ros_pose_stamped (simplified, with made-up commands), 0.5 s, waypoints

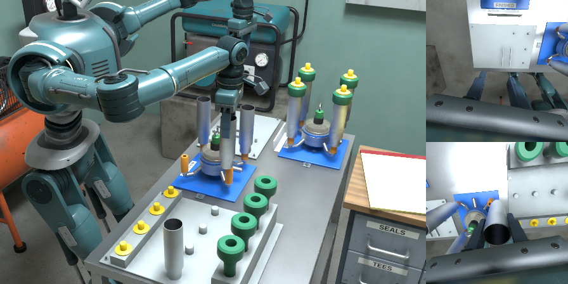R 505 -155 217, 0 0 -100, -8 -100 0, 41. L 479 271 272, 1 -1 -100, -40 -92 0, 42. Base. Camera 650 -1209 783, -15 86 -49, 98 18 2
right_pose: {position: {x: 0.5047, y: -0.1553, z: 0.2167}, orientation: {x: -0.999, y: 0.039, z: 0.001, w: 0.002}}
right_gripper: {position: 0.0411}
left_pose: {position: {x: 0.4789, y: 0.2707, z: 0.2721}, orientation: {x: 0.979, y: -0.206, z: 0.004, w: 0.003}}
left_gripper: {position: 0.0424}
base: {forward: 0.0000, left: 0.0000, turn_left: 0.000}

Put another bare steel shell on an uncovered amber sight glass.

right_pose: {position: {x: 0.5095, y: -0.1311, z: 0.2147}, orientation: {x: -1.000, y: 0.028, z: -0.001, w: 0.001}}
right_gripper: {position: 0.0313}
left_pose: {position: {x: 0.4786, y: 0.2707, z: 0.2721}, orientation: {x: 0.979, y: -0.206, z: 0.004, w: 0.003}}
base: {forward: -0.0007, left: -0.0002, turn_left: 0.000}
